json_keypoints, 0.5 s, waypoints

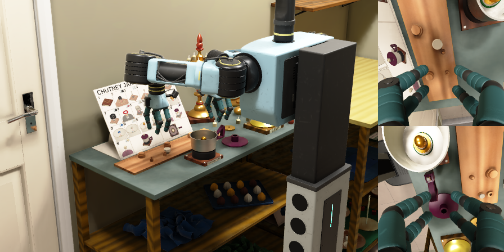R 398 -102 140, 0 -4 -100, 98 -20 1, 29, tips 18 -22 131, 19 23 131, -19 22 131, -19 -22 131. L 503 120 129, 1 -1 -100, -98 21 -1, 38, tips 18 27 131, 19 -27 131, -19 -27 131, -19 27 131. Base. Camera -919 1446 887, 64 -67 -36, -73 -69 -1
{"right": {"points": [397.8, -98.1, 259.7, 373.6, -97.6, 139.7, 421.5, -107.4, 139.9], "thumb": [18.2, -22.3, 130.9], "index": [18.6, 22.7, 131.0], "middle": [-18.6, 22.2, 130.9], "ring": [-18.6, -22.2, 131.3]}, "left": {"points": [502.0, 120.9, 249.4, 474.4, 126.4, 129.2, 531.0, 114.2, 129.6], "thumb": [18.4, 27.3, 131.1], "index": [18.6, -26.9, 130.9], "middle": [-18.6, -27.3, 131.4], "ring": [-18.6, 26.8, 131.2]}, "base": [0.0, 0.0, 0.000]}

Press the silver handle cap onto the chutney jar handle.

{"right": {"points": [520.4, -158.4, 183.6, 481.1, -149.3, 68.0, 500.7, -194.0, 68.1], "thumb": [18.2, -22.4, 130.9], "index": [18.6, 22.9, 131.0], "middle": [-18.6, 22.1, 130.9], "ring": [-18.6, -21.8, 131.2]}, "left": {"points": [502.3, 120.7, 249.2, 474.7, 126.3, 129.0, 531.3, 114.0, 129.4], "thumb": [18.4, 27.4, 131.0], "index": [18.6, -26.9, 130.8], "middle": [-18.6, -27.4, 131.3], "ring": [-18.6, 26.6, 131.1]}}
